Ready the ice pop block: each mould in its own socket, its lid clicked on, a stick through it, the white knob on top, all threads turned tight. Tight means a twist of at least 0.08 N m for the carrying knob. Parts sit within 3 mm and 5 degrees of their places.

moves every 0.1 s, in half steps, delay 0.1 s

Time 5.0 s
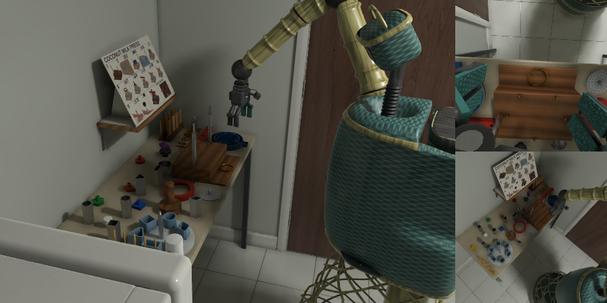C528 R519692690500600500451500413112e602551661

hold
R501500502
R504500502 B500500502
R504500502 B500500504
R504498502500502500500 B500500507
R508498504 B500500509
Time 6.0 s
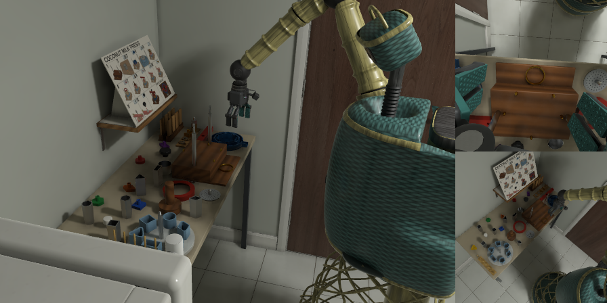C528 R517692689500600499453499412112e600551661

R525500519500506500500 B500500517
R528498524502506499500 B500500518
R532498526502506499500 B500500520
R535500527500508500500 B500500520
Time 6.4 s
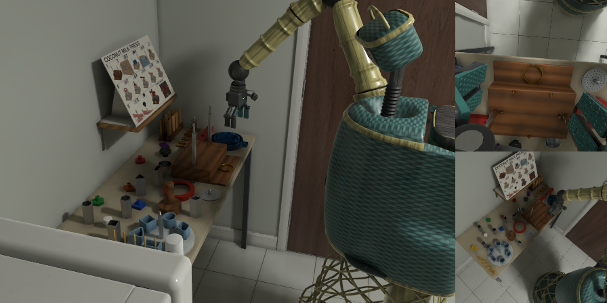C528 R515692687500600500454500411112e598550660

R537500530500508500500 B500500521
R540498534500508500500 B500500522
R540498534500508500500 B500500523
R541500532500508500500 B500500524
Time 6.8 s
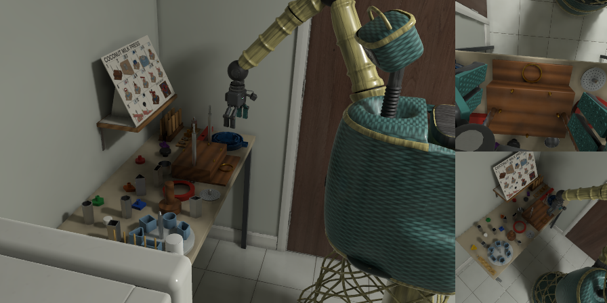C528 R514692687500600499454499411112e597549660

R543500536502508499500 B500500524
R545500537502510499500 B500500523
R546500539500510500500e533498516 B500500523
R545500537500510500500e534498518 B500500523
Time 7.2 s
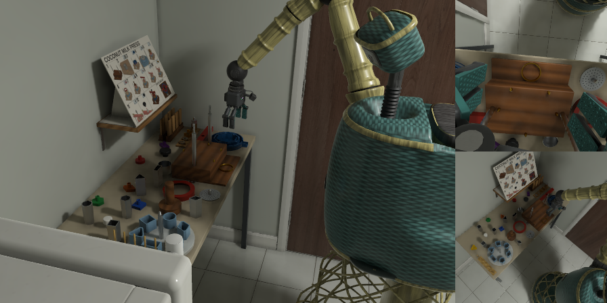C528 R513692686500600500455500411112e595548660

R545498537502510499500 B500500523
R543498536501508497500 B500500522
R542498534500508500500 B500500521
R543500536500508500500 B500500520
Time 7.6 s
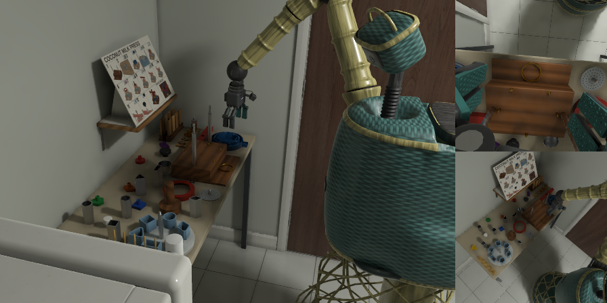C528 R513691686500600500455500411112e594547661

R542500534502508499500 B500500519
R538500532502508499500 B500500518
R536500529500508500500 B500500516
R533500528500508500500 B500500515
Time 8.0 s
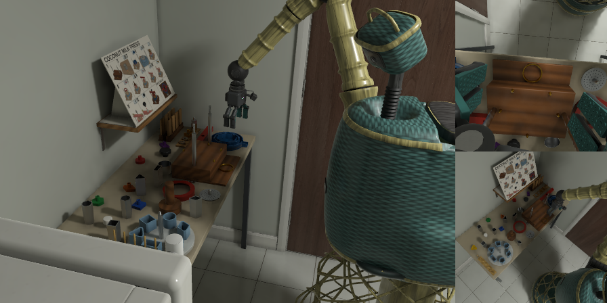C528 R514692687500600500454500411112e594547660

R532498526500506500500 B500500513
R529498521502506499500 B500500511
R526498521502506499500 B500500510
R521500517500504500500 B500500508
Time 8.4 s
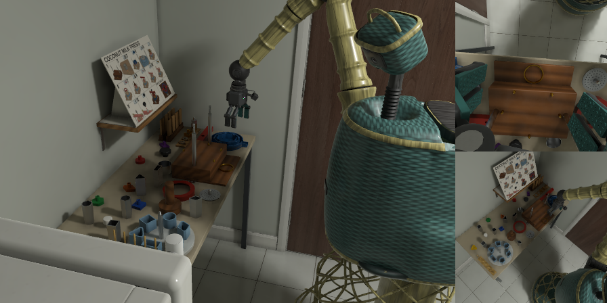C528 R516692688500600500453500412112e594546660

R520500515499504498500 B500500505
R516500513e513500508 B500500503
R511498509500502500500e512500507
R509500506e507500503
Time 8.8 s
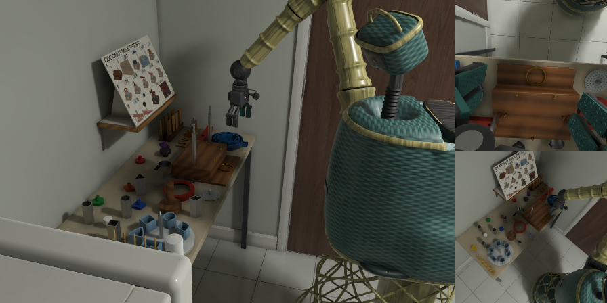C528 R518692689500600499452499412112e595546661

R505500504e503500501
R505500504502502499500e503500501
R503498501e503498501
R502498499500500500500e500498500
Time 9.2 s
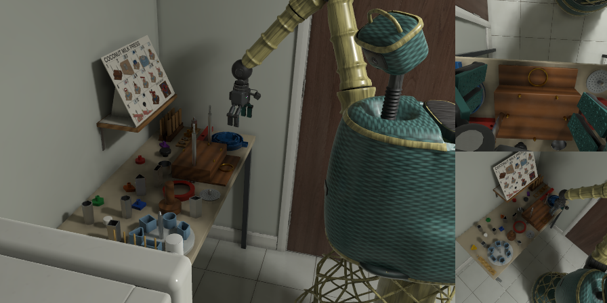C528 R519692691500600500451500413112e597546661

hold
R499500498
hold
hold
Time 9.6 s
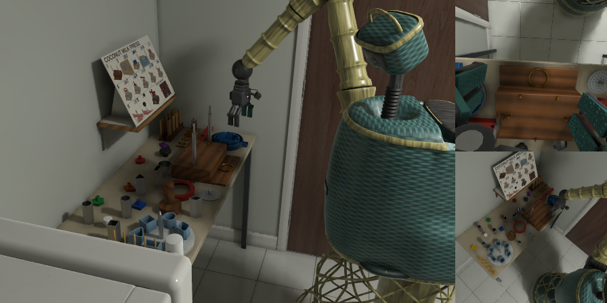C528 R519692691500600500451500413112e597546662

R495492489
R488488475
R474492447
R459502421500500500460
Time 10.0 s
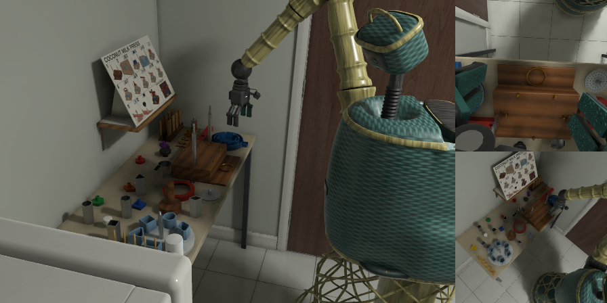C528 R518690688500600500451500413112e596545660

R450514404500498500460
R446520399500498500460
R445524397500500500460e435504454
R447524396498500501476
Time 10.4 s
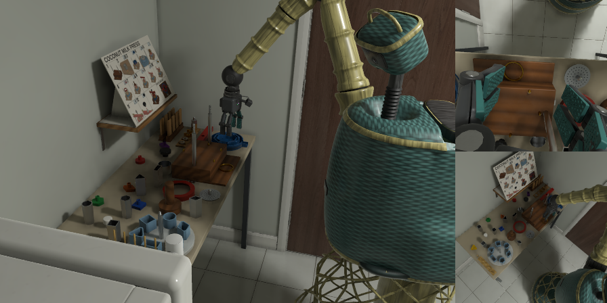C528 R507693669500600500452500412071e584544649

R447526396498498501500
R447526396
R444526393
R447526393
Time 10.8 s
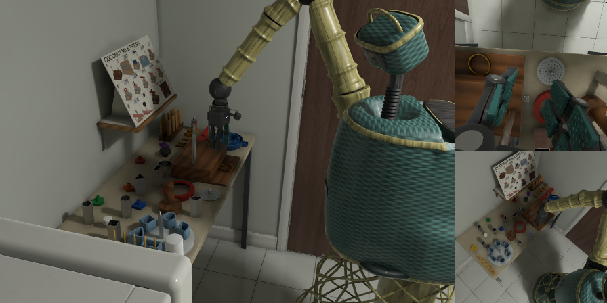C528 R496699646501600501452501412047e569546636

R452530393498498501500
R453534394
R454536396
R456540395
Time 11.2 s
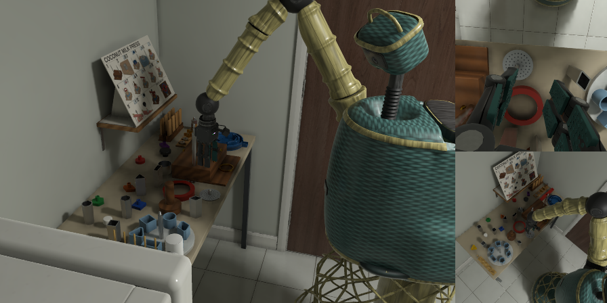C528 R485705622501600501453501412047e556550621

R461544406498498501500e445534448
R468548420e449534457
R479540447e461528471
R488530472e476520485
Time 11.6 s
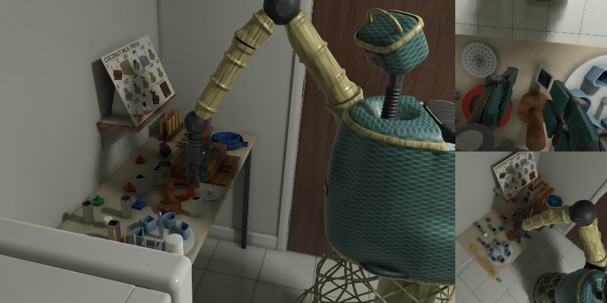C528 R476715602501600500454501411047e543557608

R496514491e489510498
R499504498e498502504
Re501500504
hold
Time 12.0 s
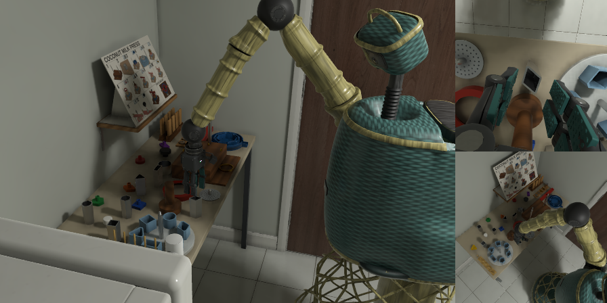C528 R475719598500600500454500411047e540560605

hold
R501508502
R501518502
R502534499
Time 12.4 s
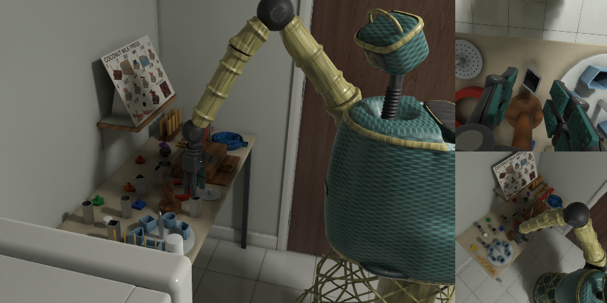C528 R475721598500600500454500411047e539561606

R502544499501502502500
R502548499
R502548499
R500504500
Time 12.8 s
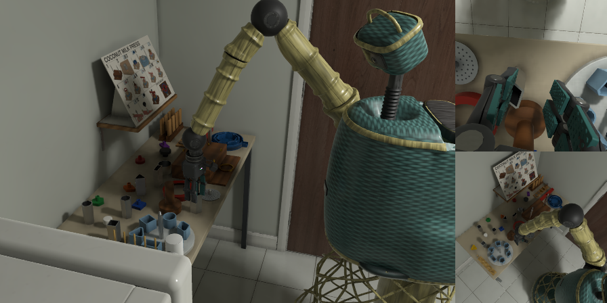C528 R475727598500600501453501412047e535564604

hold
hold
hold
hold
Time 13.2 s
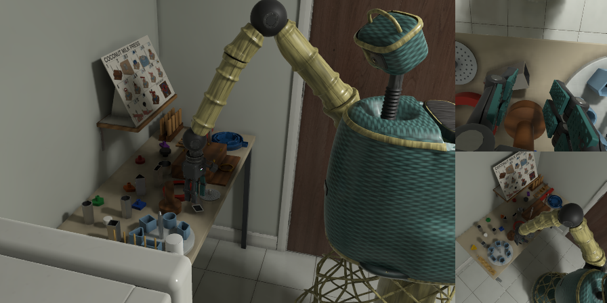C528 R475728598500600500453500412047e535565604

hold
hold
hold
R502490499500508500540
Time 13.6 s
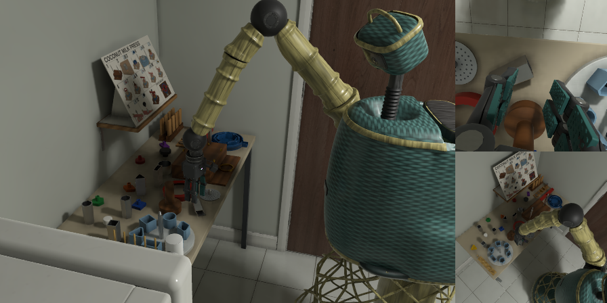C528 R475728598500600500453500412047e535565604

R502482499499518498540
R503474501499534498540
R508472504500552500535
R515482512500562500500
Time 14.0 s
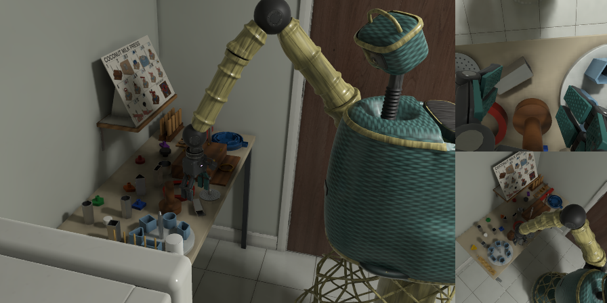C528 R476723598500600500437500423092e537562602

R520498515499566498500
R519518514499564498500
R510528508499558498500
R504526502499542498500
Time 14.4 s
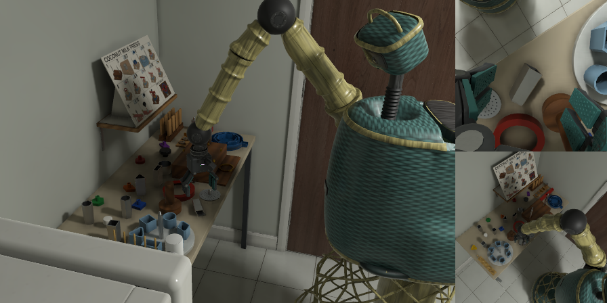C528 R479724601501600499408500462096e539561595

R500520500500524500500
R500510500500510500500
R500504500500504500500
R500500500
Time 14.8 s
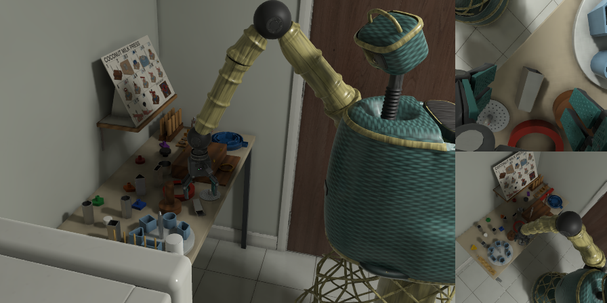C528 R480728601501600498402501478096e536564592

hold
R500500500500498500465
R500508500
R500518500
R500532500
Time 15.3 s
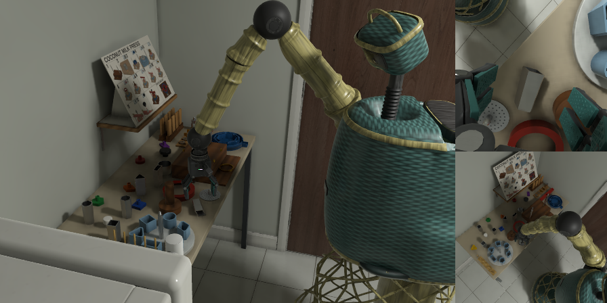C528 R480729602501600498403500478085e536565592

R498542501
R498546501
R500548500
R502548499
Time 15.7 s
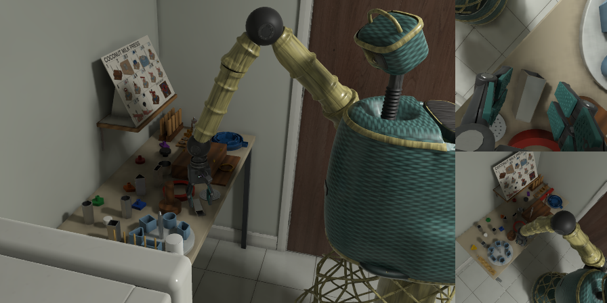C528 R479737602501600498403501478061e530570594

R500546500
R500536500
R500522500
hold
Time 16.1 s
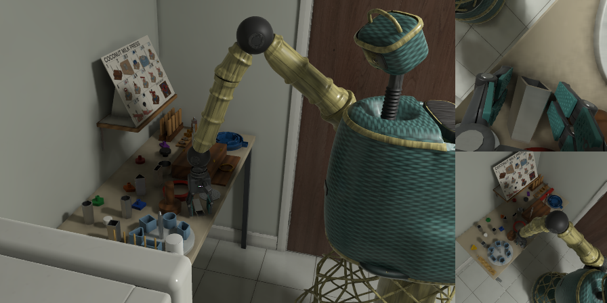C528 R479747602501600498403501478061e523577595

hold
R502500499500500500460
R502500499500500500460
R500500500500500500460
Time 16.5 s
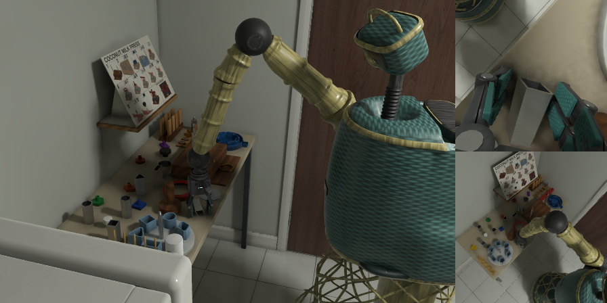C528 R479748602501600498403501478060e523578595

R500500500500500500475
hold
hold
R500500500
R500494500
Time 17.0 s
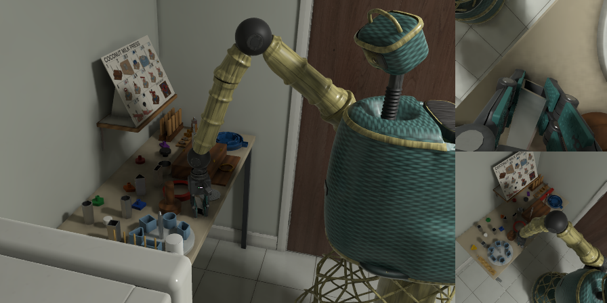C528 R479748602501600498403501478028e523578595

R500490500
R500486500
R500486500
R500490500
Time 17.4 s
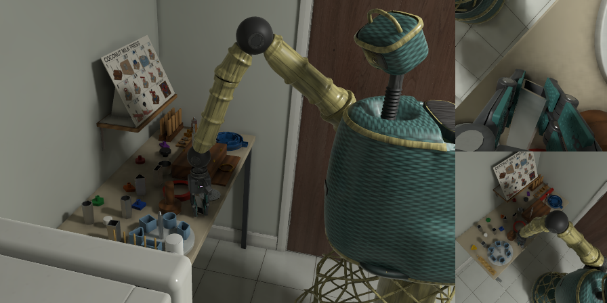C528 R479746602501600498403501478028e524577595

hold
hold
hold
R501486497494502499500
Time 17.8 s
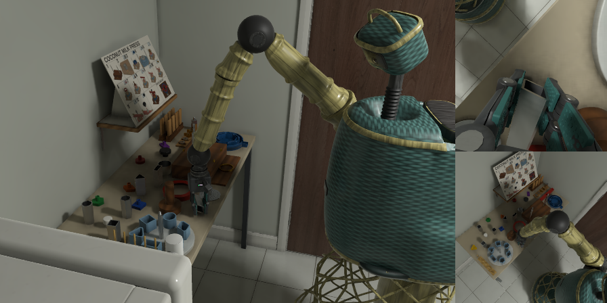C528 R479745602501600498403501478028e525576595

R496470493484506498500
R489450488469512497500e522474604
R481436479454516492500e526478627
R473428470438520491500e522494644
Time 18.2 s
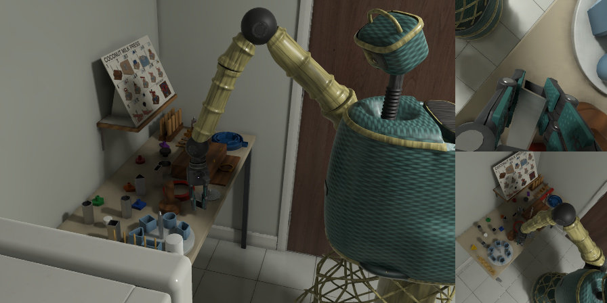C528 R478737600502598482401500484028e527572607

R467430462426522494500e515512644
R465436456421524498500e506530631
R466444450421524500500e497544613
R472456444426524504500e491560615
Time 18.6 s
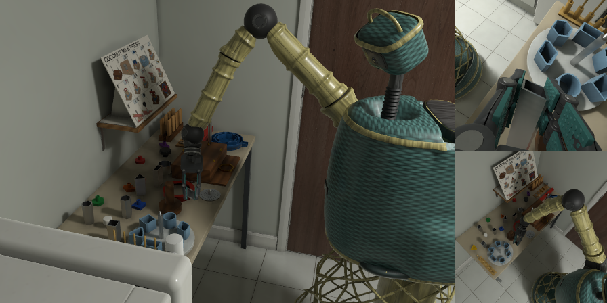C528 R471723591499576434400500501028e531573634

R482468445436522505500e494576630
R490480461453516505500e499570609
R496488476470510506500e500552572
R500494486487504502500e500528536
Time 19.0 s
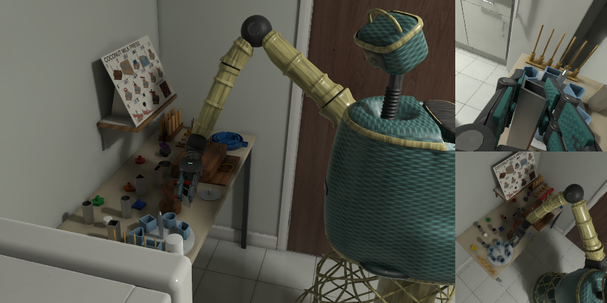C528 R467717581486543411401500515028e529587658

R500498493496502501500e499510513
Re499502503
hold
R501500497
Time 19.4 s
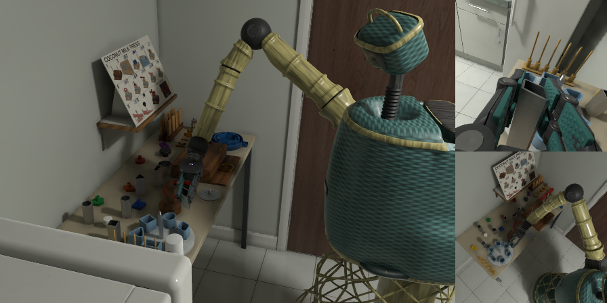C528 R467717580485539409401500517028e529590662

R500496486489504502500
R499492469476508504500
R498490451460512508500
R495490436450516512500e478622575
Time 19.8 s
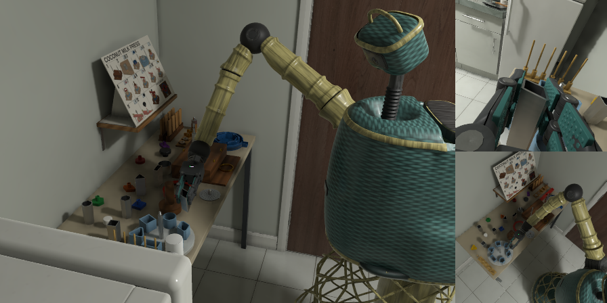C528 R467716575480527406402500520028e529595668

R495500446459516511500
R498510465474510508500
R500510483486506505500
hold
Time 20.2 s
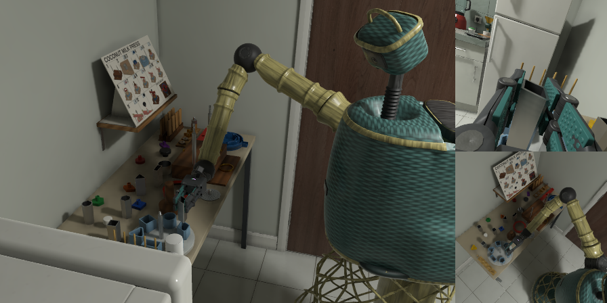C528 R466716565471501404404500529028e524617679

hold
hold
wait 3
R501500497
hold
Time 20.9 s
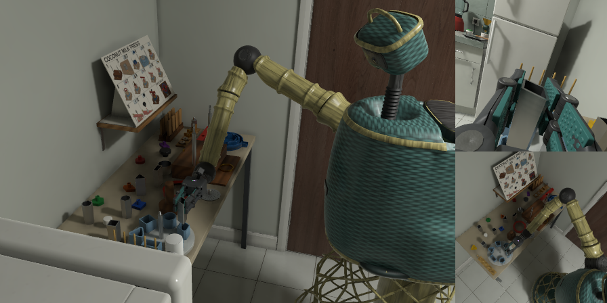C528 R466717565470500405405500530028e524620679

hold
hold
R502510499
R503520498
R502530499
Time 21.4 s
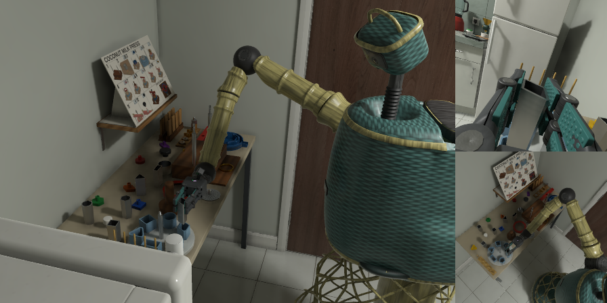C528 R467718564470500405405500530028e523621679

R501534497
R501544497
R502550499
R500544500e483530490
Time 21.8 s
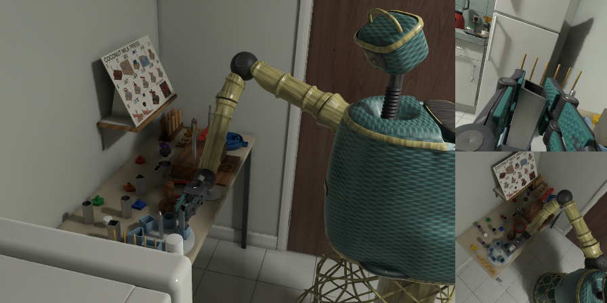C528 R467725564470500405405500530028e520627678

R500530500
R502514499502502499500
hold
hold
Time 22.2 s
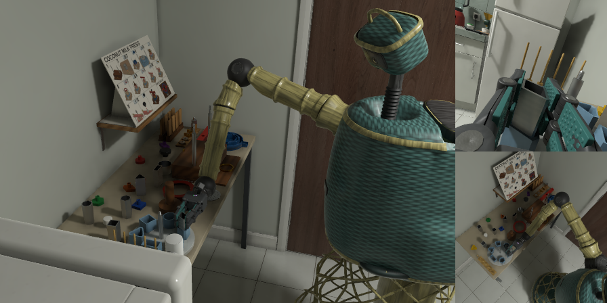C528 R467732564469500405405500531028e518632677

hold
R500500500500500500500
hold
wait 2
R500500500500500500515
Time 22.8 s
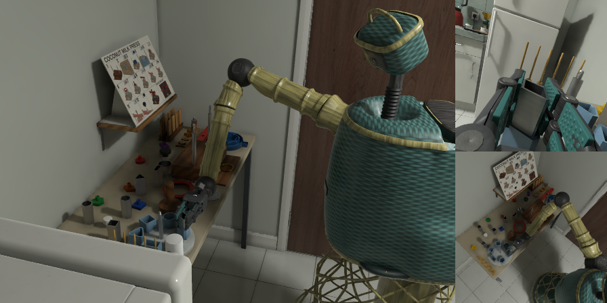C528 R467732564469500405405500531028e518632677

hold
hold
hold
R502498503
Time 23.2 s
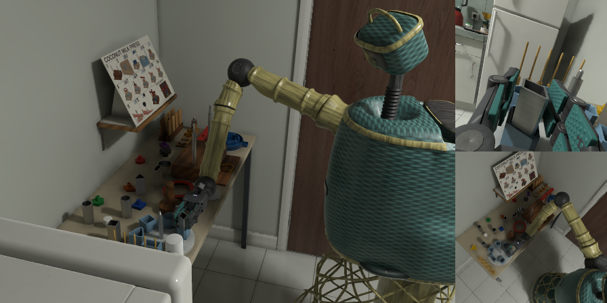C528 R467732564469500405405500531043e518632677

R506494515
R510488529500498500500
R514482542
R513470544504496499500
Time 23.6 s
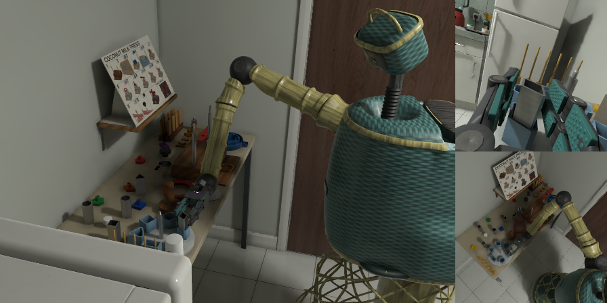C528 R468731569470500405405500530043e520631680

R510454537511486498500e524422496
R496434522519474497512e514388457
R474418508528462495500e503360411
R452414504537452497500e493368382
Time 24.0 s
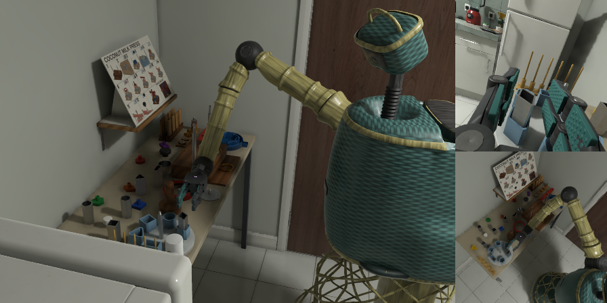C528 R469719576483510402402500517048e525615679

R429432502543444500500e480416388
R413462503546442503500e461468392
R405488506544442509500e441498373
R405502506543440514500e433518357
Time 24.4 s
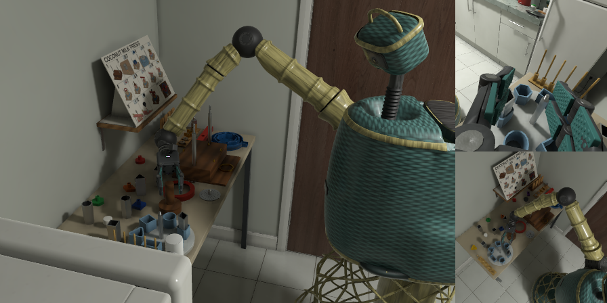C528 R453707578522540411403500476055e521596655

R406510503542438520500e434536356
R405514506541438525500
R405516509540438531500
R404518507536436536500
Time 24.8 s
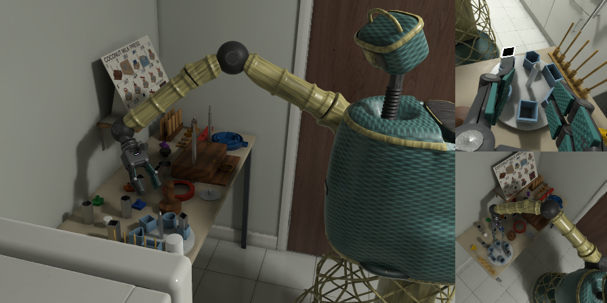C528 R432709581547569445424499435055e508603626

R404516504530436538500
R401514507525438541500
R396512507520438544500
R396512507514440546500
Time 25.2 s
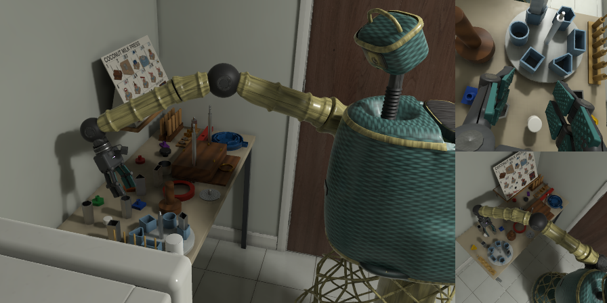C528 R410713583540590483463500407055e500617605

R391512506509442545500
R388514506505444543500
R394524504501452538500
R410530503500462532500
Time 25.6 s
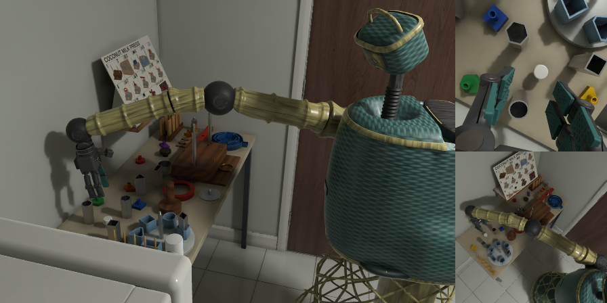C528 R387715585514599500505499400055e496630598

R442534500497474521500
R473528499499486513500
R489514498
R498502497499498503500
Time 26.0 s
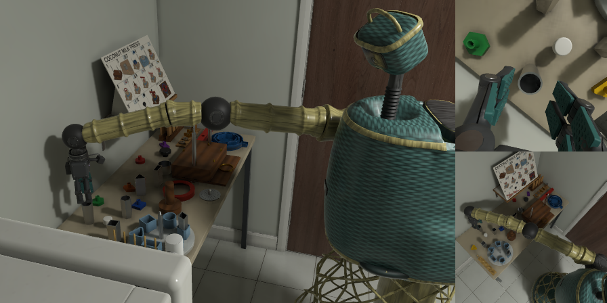C528 R376722585501600501521500402055e494644597

hold
hold
hold
R500506500
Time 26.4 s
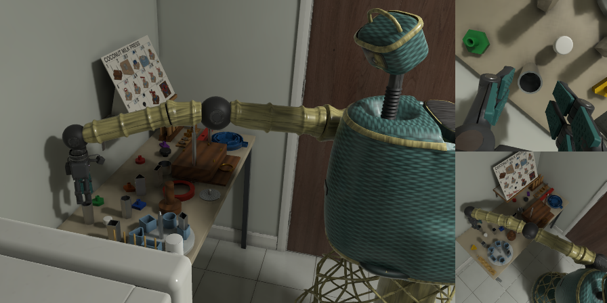C528 R376722585500600500521500402055e494644597

R500516500
R499530503
R499540503
R501544502
